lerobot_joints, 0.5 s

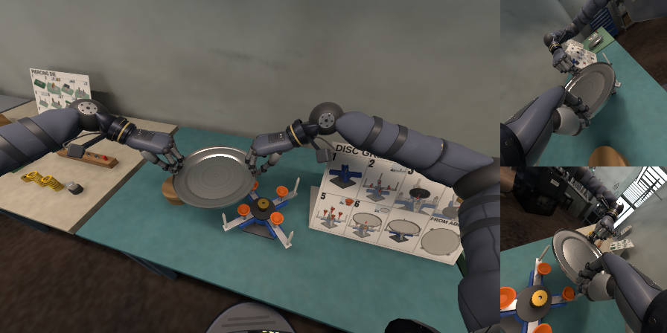R joints 80 47 -76 109 109 -52 -32, 470 -44 211, 3 24 -97, 7 97 24, 0, tips 15 41 124, 24 54 125, 6 54 125, -10 43 56, -22 41 51. L joints 92 61 -92 96 138 -67 -70, 489 200 211, -1 -24 -97, 8 97 -24, 0, tips 15 -40 125, 24 -52 125, 6 -53 125, -10 -43 56, -22 -42 51. Torso joints 720. Base. Head -3 46. Camera 131 -4 583, 69 -4 -72, -5 -100 0
{"right_j1.pos": 80.0, "right_j2.pos": 47.0, "right_j3.pos": -76.5, "right_j4.pos": 109.5, "right_j5.pos": 109.0, "right_j6.pos": -51.8, "right_j7.pos": -31.6, "right_grip.pos": 0, "right_thumb_x.pos": 14.6, "right_thumb_y.pos": 41.4, "right_thumb_z.pos": 124.5, "right_index_x.pos": 23.8, "right_index_y.pos": 53.7, "right_index_z.pos": 124.8, "right_middle_x.pos": 5.9, "right_middle_y.pos": 54.1, "right_middle_z.pos": 125.1, "right_ring_x.pos": -10.1, "right_ring_y.pos": 43.0, "right_ring_z.pos": 55.7, "right_little_x.pos": -22.1, "right_little_y.pos": 41.5, "right_little_z.pos": 50.7, "left_j1.pos": 92.3, "left_j2.pos": 61.2, "left_j3.pos": -92.1, "left_j4.pos": 95.5, "left_j5.pos": 137.8, "left_j6.pos": -66.9, "left_j7.pos": -70.4, "left_grip.pos": 0, "left_thumb_x.pos": 14.7, "left_thumb_y.pos": -40.0, "left_thumb_z.pos": 124.5, "left_index_x.pos": 23.6, "left_index_y.pos": -52.2, "left_index_z.pos": 125.5, "left_middle_x.pos": 5.7, "left_middle_y.pos": -53.1, "left_middle_z.pos": 125.0, "left_ring_x.pos": -10.4, "left_ring_y.pos": -43.4, "left_ring_z.pos": 55.5, "left_little_x.pos": -22.1, "left_little_y.pos": -42.1, "left_little_z.pos": 50.9, "t1.pos": 720.1, "forward.pos": 0.0, "left.pos": 0.0, "turn_left.pos": 0.0, "pan.pos": -3.0, "tilt.pos": 46.0}

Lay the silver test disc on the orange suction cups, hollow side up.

{"right_j1.pos": 77.4, "right_j2.pos": 66.8, "right_j3.pos": -72.9, "right_j4.pos": 121.0, "right_j5.pos": 116.4, "right_j6.pos": -53.1, "right_j7.pos": -37.4, "right_grip.pos": 0, "right_thumb_x.pos": 15.8, "right_thumb_y.pos": 53.3, "right_thumb_z.pos": 120.6, "right_index_x.pos": 23.1, "right_index_y.pos": 50.2, "right_index_z.pos": 123.7, "right_middle_x.pos": 5.5, "right_middle_y.pos": 48.4, "right_middle_z.pos": 122.2, "right_ring_x.pos": -10.2, "right_ring_y.pos": 43.3, "right_ring_z.pos": 55.6, "right_little_x.pos": -21.6, "right_little_y.pos": 41.5, "right_little_z.pos": 51.1, "left_j1.pos": 94.2, "left_j2.pos": 54.4, "left_j3.pos": -93.2, "left_j4.pos": 105.9, "left_j5.pos": 134.2, "left_j6.pos": -56.9, "left_j7.pos": -59.7, "left_grip.pos": 0, "left_thumb_x.pos": 15.9, "left_thumb_y.pos": -52.7, "left_thumb_z.pos": 119.6, "left_index_x.pos": 21.4, "left_index_y.pos": -43.3, "left_index_z.pos": 121.8, "left_middle_x.pos": 5.7, "left_middle_y.pos": -52.0, "left_middle_z.pos": 124.6, "left_ring_x.pos": -10.7, "left_ring_y.pos": -43.7, "left_ring_z.pos": 55.3, "left_little_x.pos": -21.7, "left_little_y.pos": -42.1, "left_little_z.pos": 50.9, "t1.pos": 721.4, "forward.pos": 0.0, "left.pos": 0.0, "turn_left.pos": 0.0, "pan.pos": -2.9, "tilt.pos": 46.0}
